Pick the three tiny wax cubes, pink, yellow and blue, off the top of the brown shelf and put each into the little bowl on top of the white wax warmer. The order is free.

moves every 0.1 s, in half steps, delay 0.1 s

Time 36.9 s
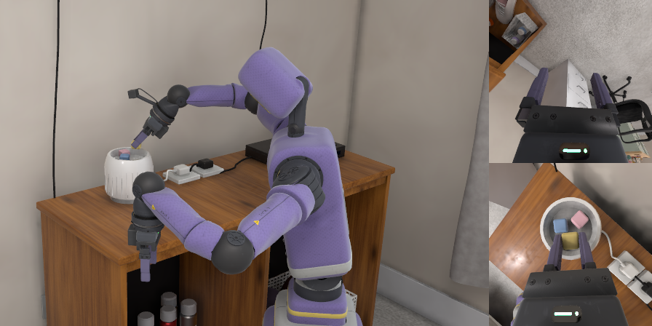C519 R428658731435576500500500600025e515623742 L458678588500600500496500400068e502649559

hold
hold
R505498497
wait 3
R504504499
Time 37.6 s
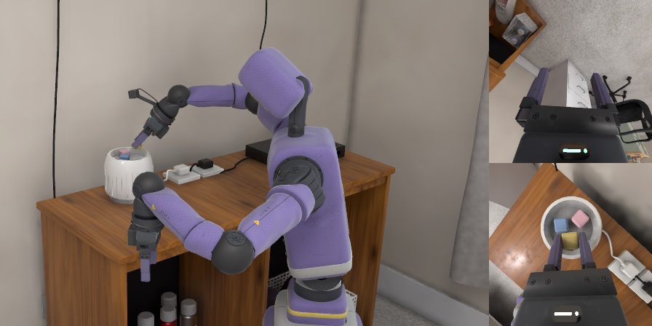C519 R429657731436576500500500600025e515623742 L458678588500600500496500400068e502649559

R505512497
R505518495
R505522495501500498500
R505522497
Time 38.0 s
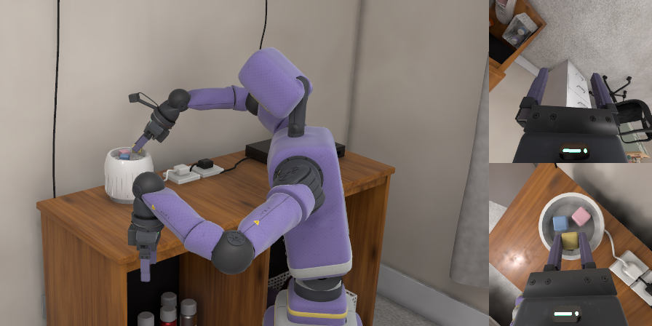C519 R429662731436577500500500600025e515624742 L458678588500600500496500400068e502649559

R504520499
R504516499
R502510499
R502506499
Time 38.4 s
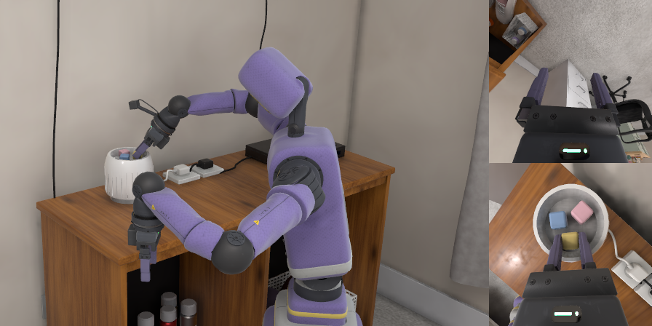C519 R429666731436577500500500600025e515626742 L458678588500600500496500400068e502649559

R502502499500500500510
R502500499500500500507
hold
hold
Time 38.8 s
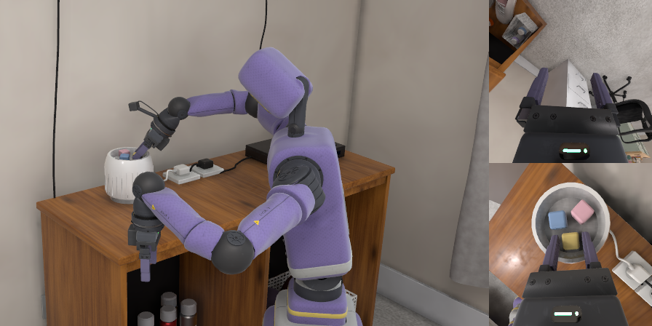C519 R429666731436577500500500600032e515626742 L458678588500600500496500400068e502649559

hold
hold
R502490499
R504478499
R504460499
